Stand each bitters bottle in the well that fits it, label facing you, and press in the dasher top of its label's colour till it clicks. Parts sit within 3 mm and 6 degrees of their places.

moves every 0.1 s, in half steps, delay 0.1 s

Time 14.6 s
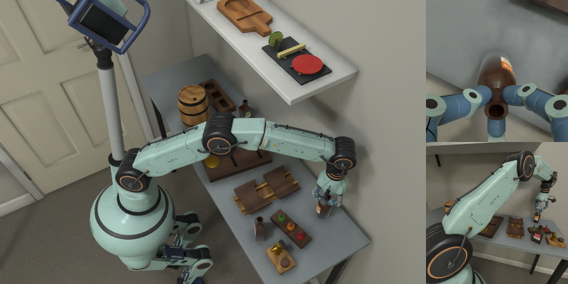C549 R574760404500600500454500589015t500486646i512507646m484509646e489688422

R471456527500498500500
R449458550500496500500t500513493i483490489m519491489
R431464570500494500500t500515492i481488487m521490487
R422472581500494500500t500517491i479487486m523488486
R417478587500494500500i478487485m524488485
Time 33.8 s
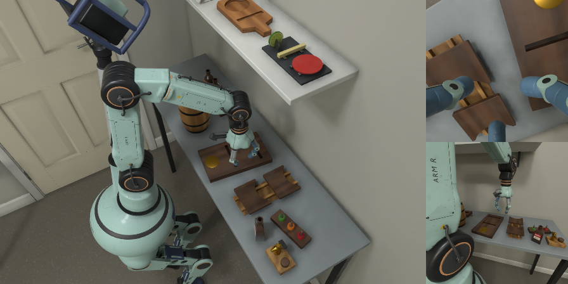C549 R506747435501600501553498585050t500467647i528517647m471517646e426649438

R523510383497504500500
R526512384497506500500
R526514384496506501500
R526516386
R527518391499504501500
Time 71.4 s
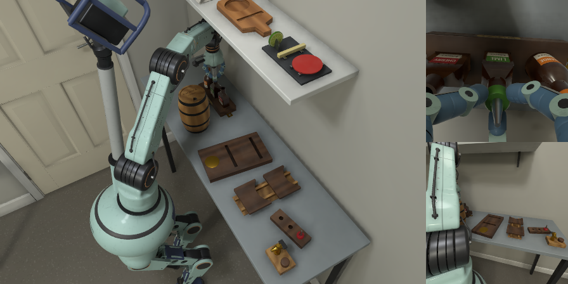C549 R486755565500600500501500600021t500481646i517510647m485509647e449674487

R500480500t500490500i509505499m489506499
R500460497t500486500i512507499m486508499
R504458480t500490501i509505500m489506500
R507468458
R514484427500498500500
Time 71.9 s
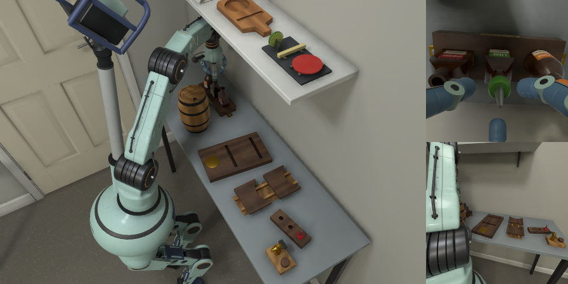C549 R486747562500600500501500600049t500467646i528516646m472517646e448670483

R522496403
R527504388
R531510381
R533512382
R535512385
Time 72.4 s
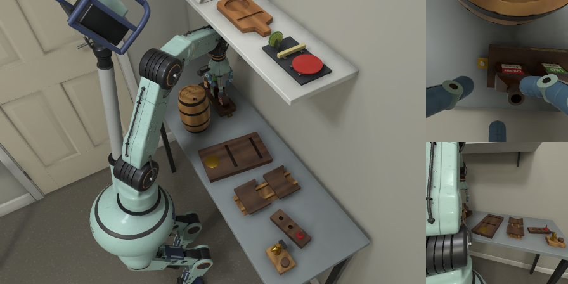C549 R493748533500600501500499600050t500467647i528516646m471517646e446659462

R537512387
R537512387
R538512385
R540512387
R543514387
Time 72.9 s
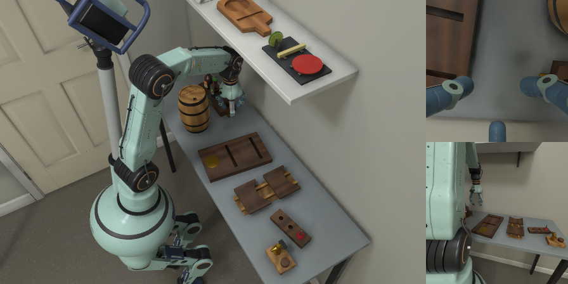C549 R503751501500600501500499600050t500467647i528516646m471517646e442654448

R542514390
R544514386
R544512386
R544514388
R544514388499502499500
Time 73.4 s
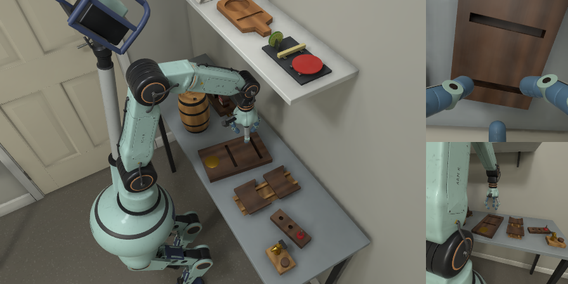C549 R514754470500600501500499600050t500467647i528516646m471517646e442653442

R545516387
R545516387
R547516389
R548516390
R548516390
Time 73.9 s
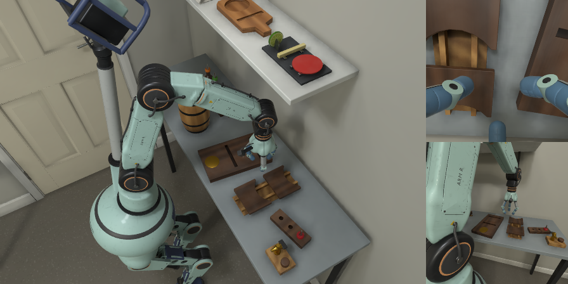C549 R526759439500600501500499600050t500467647i528516646m471517646e450656438

R548518387
R548520387
R548520390
R548520390
R549522391
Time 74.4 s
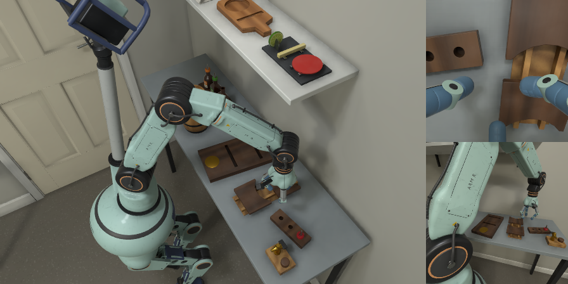C549 R538764408499600501500499600050t500467647i528516646m471517646e465664427

R548524396
R546524406
R537520425
R526514451
R514506476
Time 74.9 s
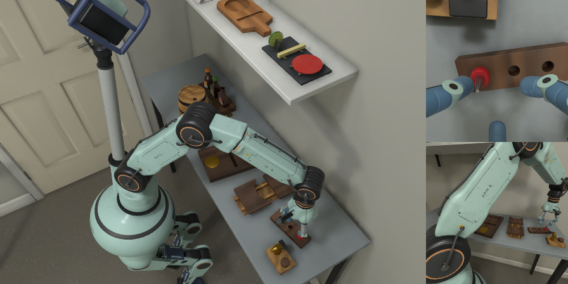C549 R549769383499600501501499600050t500467647i528516646m471517646e476675416

hold
R500500500
R500500500499500499500
hold
R501502501t500505500i496498500m504497500
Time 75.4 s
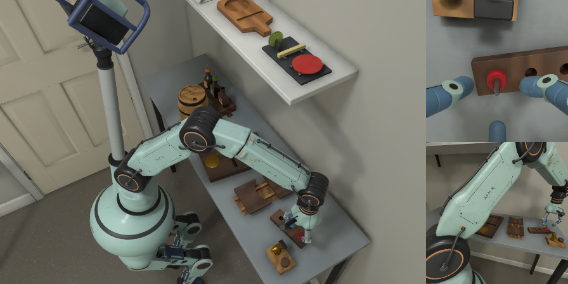C549 R550770381500600500500500600050t500467647i528516646m471517646e476675416

R501514501
R500526500t500506500i496498500
R499536499t500505500i496498500m504498500
R499542499t500505500i496498500m504498500
R500536500t500505500i496498500m504498500
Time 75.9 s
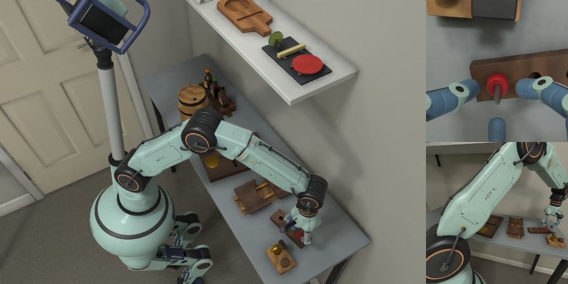C549 R550776381500600500500500600038t500474647i523514646m476514646e478677415

R500524500t500505500i496498500m504498500
Rt500505500i496498500m504498500
Rt500505500i496498500m504498500
Rt500505500i496497500m504497500
Rt500505500i496497500m504497500
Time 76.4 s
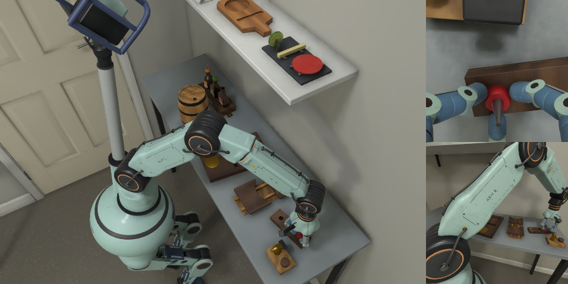C549 R550780381500600500500500600024t500482647i518511646m482511646e479678414

Rt500501500i500499500m504497500
R500502500t500507497i492495496m508495496
Rt500514492i483490490m517490490
Rt500515492i482490490m517490490
Ri483491491m516491491
Rt500513494
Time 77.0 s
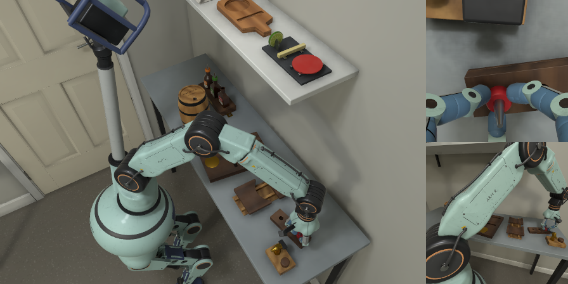C549 R550780381500600500500500600019t500485646i516510646m484509646e479678414

hold
hold
R499478501
R498454504
R494434514
R490426531
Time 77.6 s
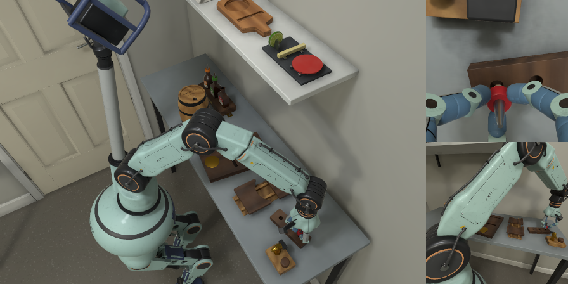C549 R549772383500600500501500600019t500485646i516510646m484509646e476675416

R479436560
R470454588t500513493i483490490m517490490
R463470605t500514492i481489489m518490489
R462482609t500516491i479488487m521489487
R462488612t500518490i477486485m523487485
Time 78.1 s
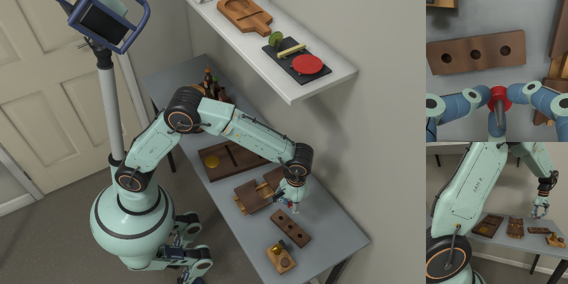C549 R541760406501600500501500600018t500485646i516510646m484509646e464663428

R462488612
R460488613
R460490613t500517491
R462490612
R462490612
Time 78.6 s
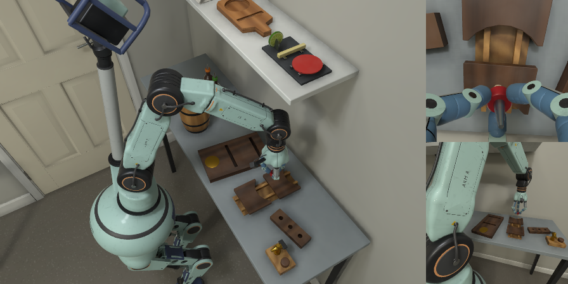C549 R531757437501600499500501600018t500485646i516509646m485509646e452656438

R460488613
R460488613
R460490613
R463490610
R463490613
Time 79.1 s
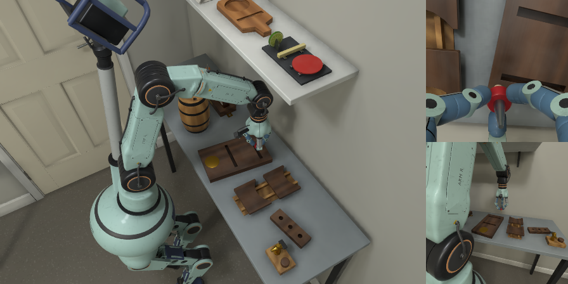C549 R520754468501600499500501600018t500485646i516509646m485509646e445654443

R463490613
R462488615
R460488613
R462490612503500503500
R462490615
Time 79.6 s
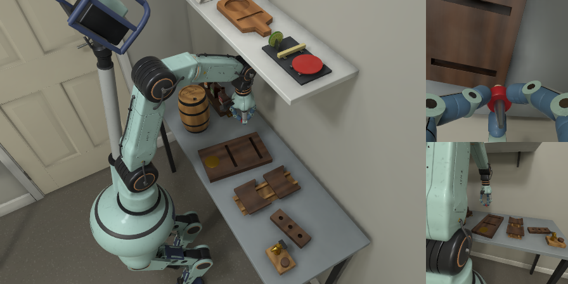C549 R510751499501600499501501600018t500485646i516509646m485509646e445655450

R463490613
R462490615
R462490615
R462490612
R463490608
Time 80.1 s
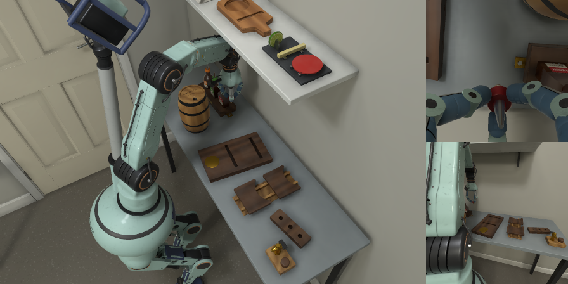C549 R499748533500600499501501600018t500485646i516509646m485509646e448660464

R467492599
R473494577i477488485
R484496548
R492496524
hold
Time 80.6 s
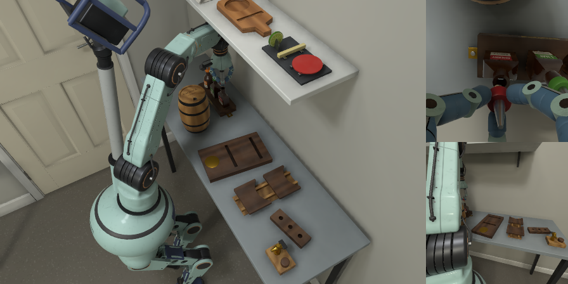C549 R494746548500600500501500600018t500485646i516510646m484509646e449666475

hold
hold
R501504501
R501508501
R500510500
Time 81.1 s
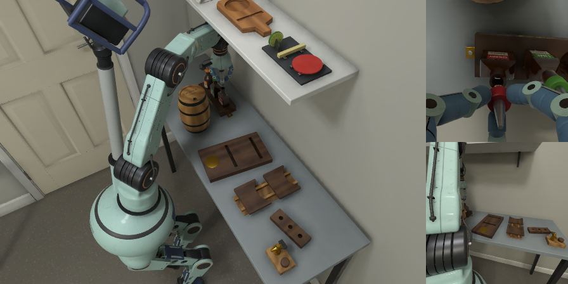C549 R494747548500600500501500600018t500485646i516510646m484509646e450666475

R501510499
R501510499
R500510500i477487486m524488484
R500510500
R500512500
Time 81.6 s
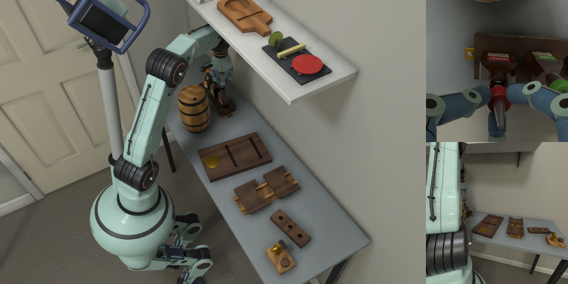C549 R494750548500600500501500600018t500485646i516510646m485509646e450666475

R500512500
R500510500
R500510500
R500510500
R501510501
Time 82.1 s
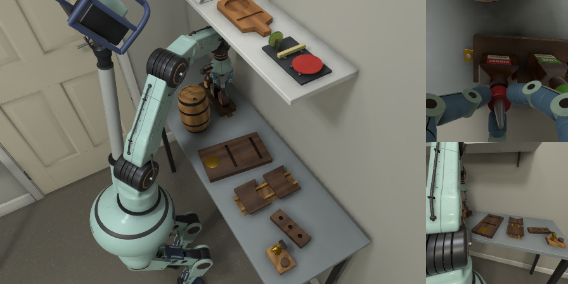C549 R494753548500600500501500600018t500485646i516509646m485509646e450667476

R500512500
R500512500
R500510500
R500512500
R500516500
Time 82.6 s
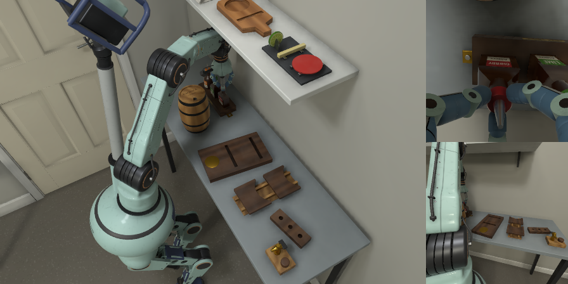C549 R494755548500600501501499600018t500485646i516509646m485509645e451667476

R501500501
hold
hold
hold
hold
hold
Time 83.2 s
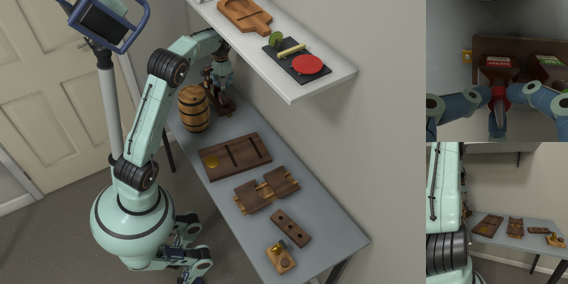C549 R494755548500600500501500600018t500485646i516509646m485509645e451667476

R500498500
R500496500
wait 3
R500500500t500509496i487494494m512493494
R500502500t500501500i499500500m501500500
Rt500498500i502501500m498501500
R500498500t500496500i503502500m497502500
R500480500t500488500i509505500m491505500
R497462500t500478500i517510500m483510500
R487460504t500483500i513507500m487507500
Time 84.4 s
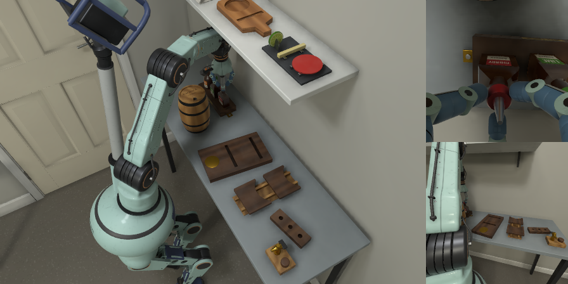C549 R494751548500600500501500600034t500476647i523513646m478513646e450666475

R474474508i507504500m492504500
R451486515i502501500
R430492524
R418482532
R419470537
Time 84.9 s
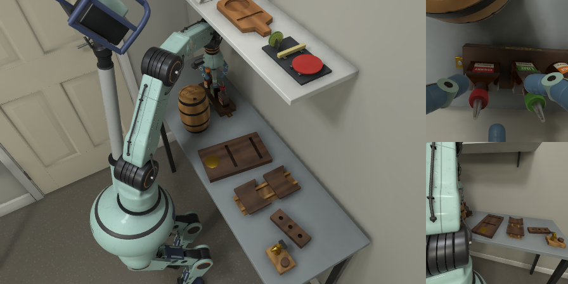C549 R481746552500600500501500600059t500462646i533519646m468519646e444664475

R435472533499500501500
R458482525
R478492515
hold
hold
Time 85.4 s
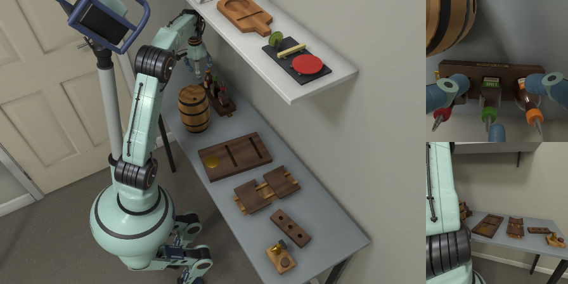C549 R469740559500600500501500600059t500462646i533519646m468519646e441664478

hold
R478496493t500495500i505503500m495503500
R452488487
R434478479
R439476478
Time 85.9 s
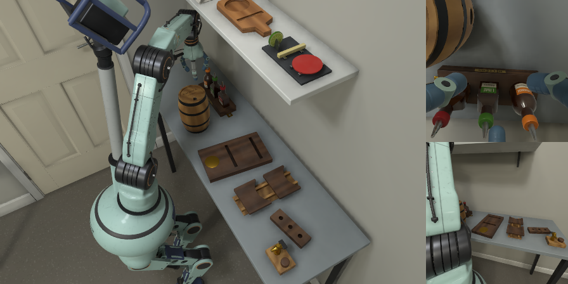C549 R462739557500600500501500600068t500458646i536521646m464521646e437660473

R467486487
hold
hold
R500500500
hold
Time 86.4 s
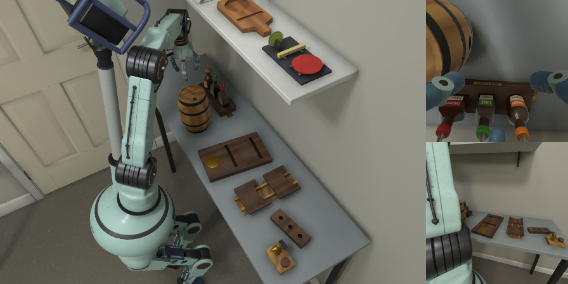C549 R455736555500600500501500600070t500457646i537522646m463521646e436659471

hold
hold
hold
hold
hold
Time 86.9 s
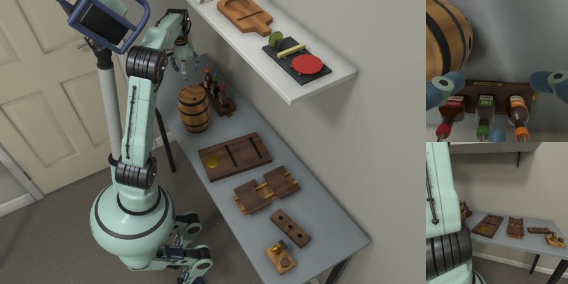C549 R455736555500600500501500600070t500457646i537522646m463521646e436659471

hold
hold
hold
hold
hold
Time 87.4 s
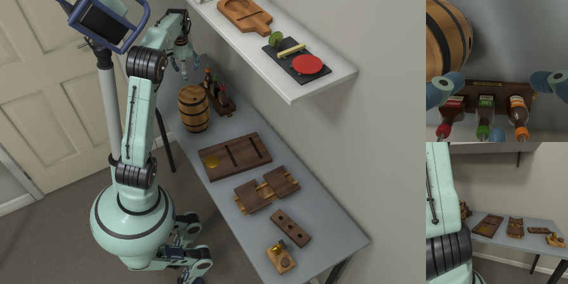C549 R455736555500600500501500600070t500457646i537522646m463521646e436659471

done
